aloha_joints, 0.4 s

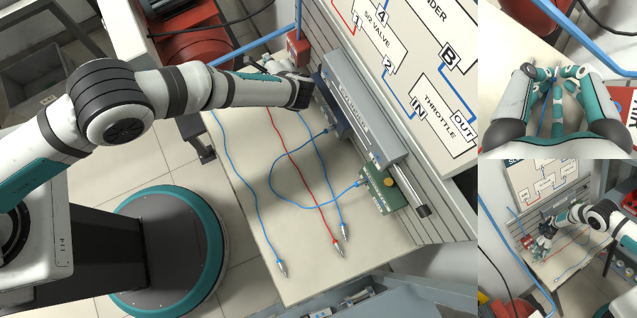R joints -14 74 64 -122 -55 163, 664 335 32, -11 69 -72, 97 -6 -22, 25, tips 0 -21 146, 20 -7 146, 12 17 146, -12 17 146, -19 -6 146. Torso joints 780. Camera 594 -171 884, -8 31 -95, 96 -23 -16
[-0.250, 1.291, 1.112, -2.135, -0.963, 2.842, 0.16, 0.000, -0.021, 0.146, 0.020, -0.007, 0.146, 0.012, 0.017, 0.146, -0.012, 0.017, 0.146, -0.019, -0.006, 0.146, 0.780]

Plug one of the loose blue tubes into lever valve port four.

[-0.256, 1.321, 1.085, -2.126, -0.956, 2.838, 0.12, 0.000, -0.016, 0.146, 0.016, -0.005, 0.146, 0.009, 0.013, 0.146, -0.009, 0.012, 0.146, -0.015, -0.005, 0.146, 0.780]
